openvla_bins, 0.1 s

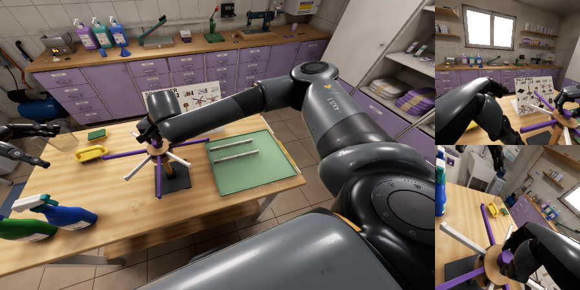R -231 -11 565, -1 62 79, -82 -45 34, 22, tips 13 26 123, 25 64 125, 6 65 124, -14 42 56. L -480 2 435, 63 21 75, 27 84 -47, 96, tips 17 13 122, 29 -106 123, 6 -107 125, -18 -107 121. Base. Head -20 52. Camera 720, 0 -62 -78

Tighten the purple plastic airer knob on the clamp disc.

128 128 128 128 128 128 19 128 128 128 128 128 128 128 128 128 128 128 128 128 128 128 128 128 128 255 128 128 128 128 128 128 128 128 128 128 128 128 128 128 128 128 128
